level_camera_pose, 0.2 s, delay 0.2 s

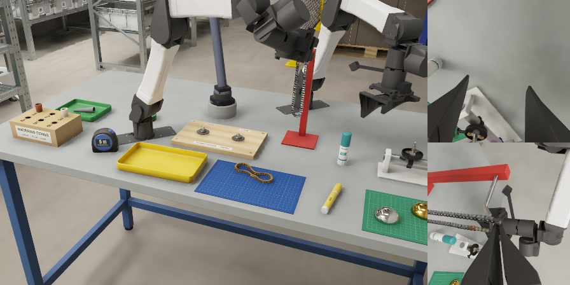R 229 289 1065, 75 42 51, 30 -91 30, 4. L 465 474 1100, -2 100 -3, 90 3 43, 75. Camera 590, 0 47 89, 100 -1 0
R557572516575542551530409530004 L616618525498600497590503543075

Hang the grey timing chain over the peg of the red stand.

R560572519575541552529409530000
